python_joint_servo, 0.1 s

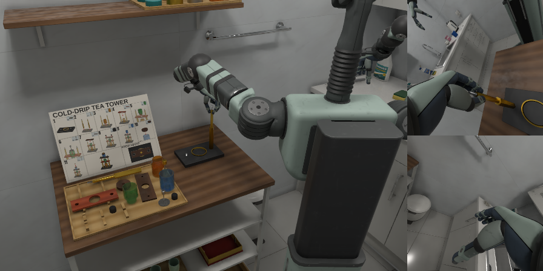R joints 164 52 57 126 75 -16 -20, 418 -236 428, 0 0 -100, 100 0 0, 81, tips 13 -10 103, 18 89 104, 3 90 105, -11 90 102. L joints 114 35 2 54 -51 -74 -80, 527 337 220, -1 1 -100, 16 99 1, 4, tips 13 -31 104, 20 -47 105, 5 -48 105, -8 -36 47. Torso joints 757. Base. Camera -768 359 879, 85 1 -52, 1 -100 0
right.servo_j([2.855, 0.906, 1.003, 2.203, 1.310, -0.277, -0.347])
right.gripper.move(0.081)
right.move_thumb(0.013, -0.010, 0.103)
right.move_index(0.018, 0.089, 0.104)
right.move_middle(0.003, 0.090, 0.105)
right.move_ring(-0.011, 0.090, 0.102)
left.servo_j([1.993, 0.604, 0.042, 0.948, -0.895, -1.292, -1.390])
left.gripper.move(0.004)
left.move_thumb(0.013, -0.031, 0.104)
left.move_index(0.020, -0.047, 0.105)
left.move_middle(0.005, -0.048, 0.105)
left.move_ring(-0.008, -0.036, 0.047)
torso.move(0.757)
base.move(0.000, 0.000, 0.000)

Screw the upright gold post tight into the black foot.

right.servo_j([2.855, 0.908, 1.003, 2.205, 1.311, -0.277, -0.347])
left.servo_j([1.793, 0.558, 0.340, 0.659, -0.791, -1.754, -1.748])
left.gripper.move(0.000)
left.move_thumb(0.011, -0.043, 0.099)
left.move_index(0.019, -0.042, 0.103)
left.move_middle(0.005, -0.044, 0.103)
left.move_ring(-0.008, -0.036, 0.048)
